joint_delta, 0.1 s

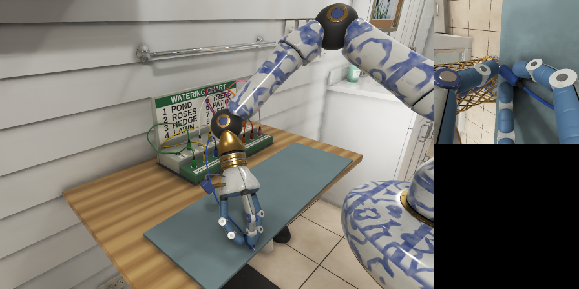R joints -3 56 48 104 -6 54 65, 279 334 27, -59 20 -78, 74 -25 -62, 19, tips 0 -18 147, 15 8 146, -16 8 146. Torso joints 517. Base. Camera -53 631 446, 76 -50 -42, -56 -83 -1

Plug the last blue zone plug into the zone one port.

R499500500501500499500501t500500500i499500500m500501500 B500500500
